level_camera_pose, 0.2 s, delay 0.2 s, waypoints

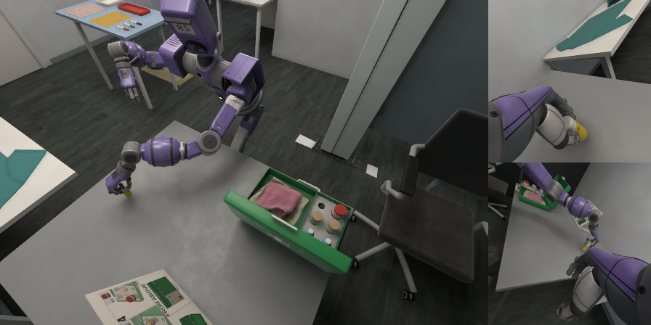R -544 704 969, 0 100 0, 29 0 -96, 59, tips 15 10 124, 23 83 125, 6 84 125, -10 41 66. L -513 837 500, -1 100 0, 86 0 51, 21, tips 15 -27 124, 24 -62 125, 6 -63 125, -10 -41 58. Base. Camera 1648, 1 79 61, 100 -1 0
R364676492500600500529500404059t500500500i500500500m500500500r500500500 L372709375499600500586500551021t500500500i500500500m500500500r500500500 B500500500

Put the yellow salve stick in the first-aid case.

R364676492500600500529500404060t500499500 L389700375500600500577500563007t500486497i499507498m500507498r500499498
